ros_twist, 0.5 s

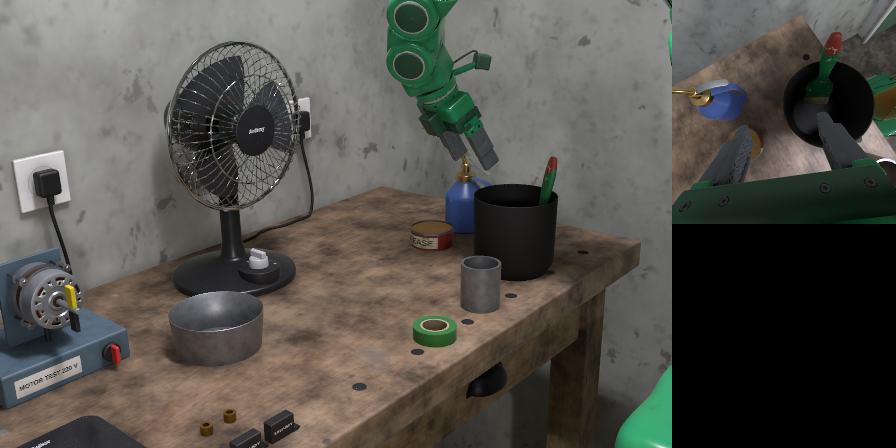R 565 -127 190, -19 -49 -85, -94 34 1, 76. Camera -173 984 523, 65 -68 -32, -73 -68 -4

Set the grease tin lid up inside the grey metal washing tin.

twist: {linear: {x: 0.164, y: -0.015, z: -0.127}, angular: {x: 0.05, y: -0.01, z: 0.46}}
gripper: {position: 0.094}
